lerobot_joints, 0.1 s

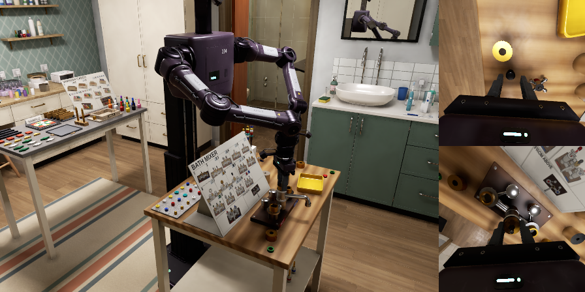R joints 65 13 -87 66 -76 -21 88, 499 -40 126, 0 0 -100, -79 62 0, 32. L joints 67 69 -118 100 -42 -16 -57, 328 362 51, 0 0 -100, 12 -99 0, 37. Torso joints 921. Base. Camera 1047 -1119 814, -58 71 -40, 78 63 -1
{"right_j1.pos": 64.9, "right_j2.pos": 13.3, "right_j3.pos": -87.4, "right_j4.pos": 66.1, "right_j5.pos": -76.1, "right_j6.pos": -21.0, "right_j7.pos": 87.6, "right_grip.pos": 29, "left_j1.pos": 66.6, "left_j2.pos": 68.9, "left_j3.pos": -117.8, "left_j4.pos": 100.4, "left_j5.pos": -41.5, "left_j6.pos": -16.2, "left_j7.pos": -56.7, "left_grip.pos": 34, "t1.pos": 920.9, "forward.pos": 0.0, "left.pos": 0.0, "turn_left.pos": 0.0}

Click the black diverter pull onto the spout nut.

{"right_j1.pos": 63.6, "right_j2.pos": 13.3, "right_j3.pos": -85.5, "right_j4.pos": 65.6, "right_j5.pos": -76.9, "right_j6.pos": -22.5, "right_j7.pos": 112.6, "right_grip.pos": 42, "left_j1.pos": 66.6, "left_j2.pos": 68.8, "left_j3.pos": -117.8, "left_j4.pos": 100.3, "left_j5.pos": -41.5, "left_j6.pos": -16.2, "left_j7.pos": -56.7, "left_grip.pos": 34, "t1.pos": 921.5, "forward.pos": -0.1, "left.pos": -0.1, "turn_left.pos": 0.0}
